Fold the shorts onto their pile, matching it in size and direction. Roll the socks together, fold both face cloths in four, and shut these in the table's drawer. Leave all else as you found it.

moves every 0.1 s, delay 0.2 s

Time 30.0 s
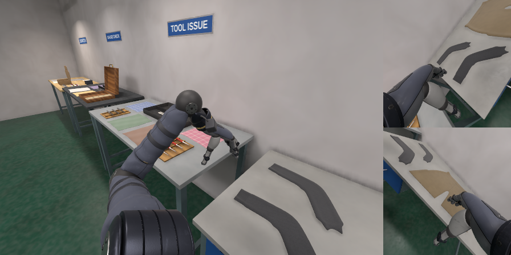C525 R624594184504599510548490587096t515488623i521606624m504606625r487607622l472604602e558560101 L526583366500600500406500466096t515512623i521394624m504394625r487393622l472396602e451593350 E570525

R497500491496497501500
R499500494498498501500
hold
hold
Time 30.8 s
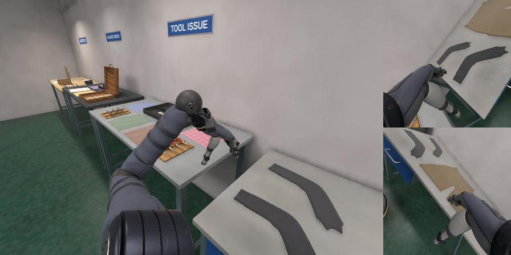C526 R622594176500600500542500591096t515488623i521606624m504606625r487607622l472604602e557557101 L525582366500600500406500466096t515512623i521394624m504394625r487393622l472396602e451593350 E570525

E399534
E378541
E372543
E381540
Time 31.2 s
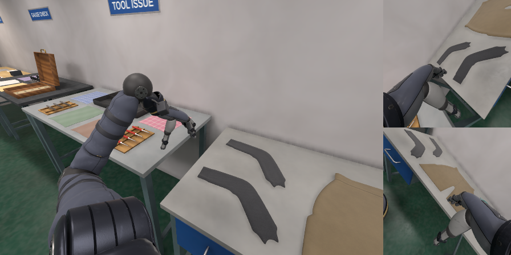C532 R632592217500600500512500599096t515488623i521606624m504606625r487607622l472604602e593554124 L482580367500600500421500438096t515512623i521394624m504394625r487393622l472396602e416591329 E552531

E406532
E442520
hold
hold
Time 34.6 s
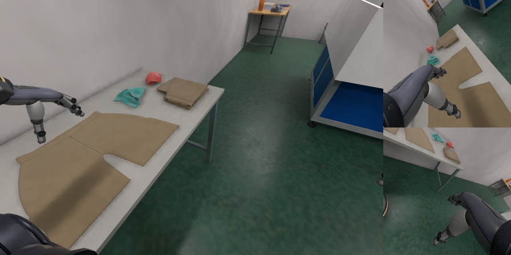C542 R619588288500600500458500591096t515488623i521606624m504606625r487607622l472604602e634549188 L412576337500600500466500406096t515512623i521394624m504394625r487393622l472396602e376587270 E520542

B507499470
R499499500 L499500499 B505499479
B503499488
R499500501 L499500499
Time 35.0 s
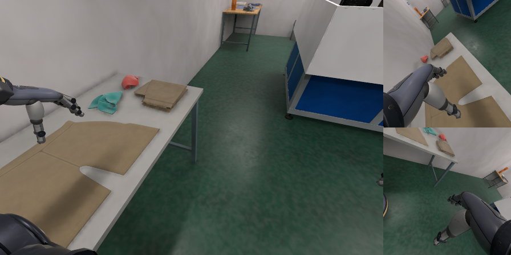C542 R619588288500600500458500591096t515488623i521606624m504606625r487607622l472604602e634549190 L412576337500600500466500406096t515512623i521394624m504394625r487393622l472396602e375587269 E520542

B506499499
L499500499 B516499500
B526499501
R502502504 B536500504
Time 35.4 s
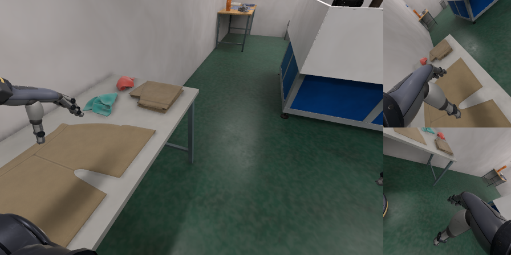C542 R619588289500600500458500591096t515488623i521606624m504606625r487607622l472604602e635551190 L412576337500600500466500406096t515512623i521394624m504394625r487393622l472396602e376587270 E520542

B545500505
B552500503
B557500503
B562500503
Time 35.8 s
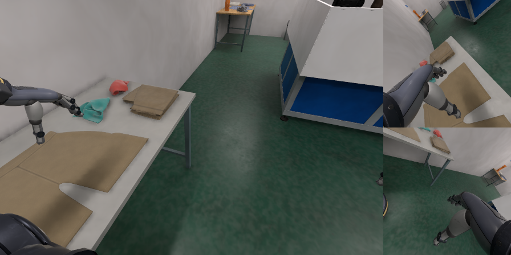C542 R619588288500600500458500591096t515488623i521606624m504606625r487607622l472604602e634550187 L412576337500600500466500406096t515512623i521394624m504394625r487393622l472396602e375587267 E520542

B565500502
B566500502
B566501502
B563501502
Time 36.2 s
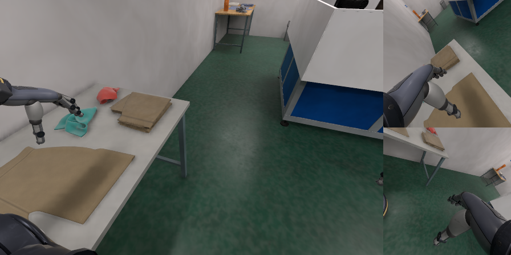C542 R619588288500600500458500591096t515488623i521606624m504606625r487607622l472604602e633550186 L412576337500600500466500406096t515512623i521394624m504394625r487393622l472396602e375587266 E520542

B559501500
B553501499
B546501499
B538500499
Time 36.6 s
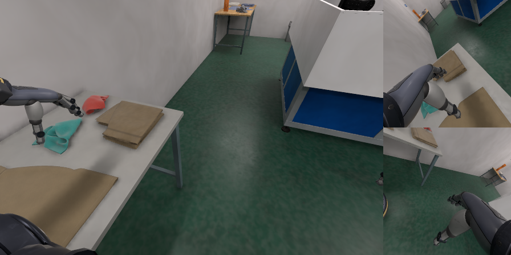C542 R619588288500600500458500591096t515488623i521606624m504606625r487607622l472604602e634550189 L412576337500600500466500406096t515512623i521394624m504394625r487393622l472396602e376587269 E520542

B529500498
B519500500
B509500501
hold
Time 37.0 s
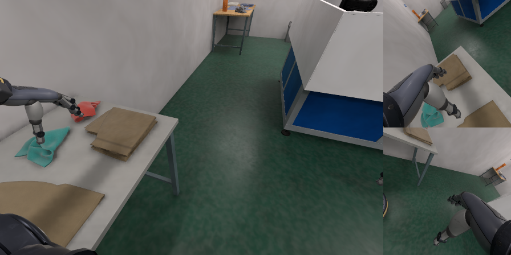C543 R619588288500600500458500591096t515488623i521606624m504606625r487607622l472604602e634550188 L412577337500600500466499406096t515512623i521394624m504394625r487393622l472396602e375587268 E520542

hold
L500499499
hold
hold
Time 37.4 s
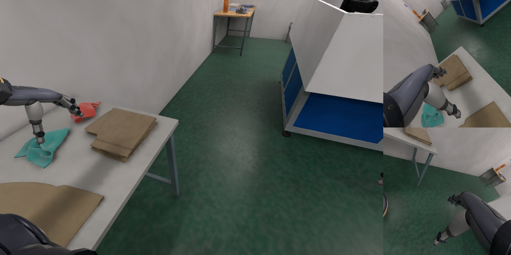C542 R619588288500600500458500591096t515488623i521606624m504606625r487607622l472604602e635550190 L412576337500600500466500406096t515512623i521394624m504394625r487393622l472396602e376587270 E520542

hold
hold
hold
hold
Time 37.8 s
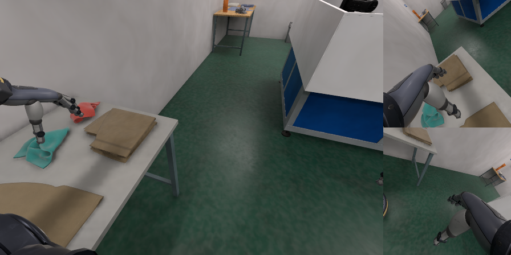C542 R619588288500600500458500591096t515488623i521606624m504606625r487607622l472604602e635550189 L412576337500600500466500406096t515512623i521394624m504394625r487393622l472396602e376587270 E520542

hold
B500500502
B501500507
B502500513
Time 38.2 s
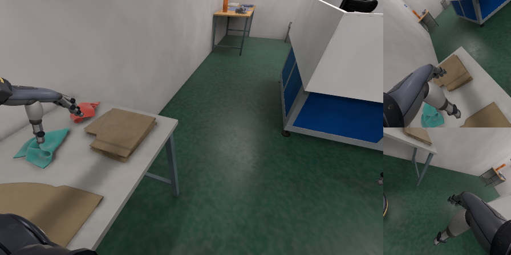C542 R619588288500600500458500591096t515488623i521606624m504606625r487607622l472604602e635550189 L412576337500600500466500406096t515512623i521394624m504394625r487393622l472396602e376587270 E520542

B503500518
B504500523
L499500500 B505500529
B506500534
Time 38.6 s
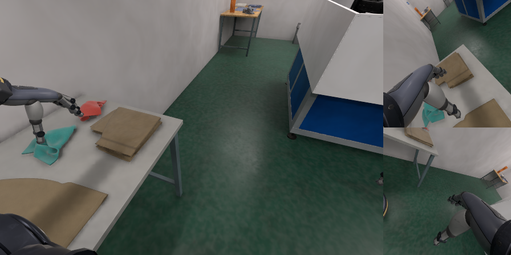C542 R619588288500600500458500591096t515488623i521606624m504606625r487607622l472604602e635550189 L412576337500600500466500406096t515512623i521394624m504394625r487393622l472396602e376587270 E520542

R499500501 B507500539
B507500544
L500500500 B508500548
B509500552
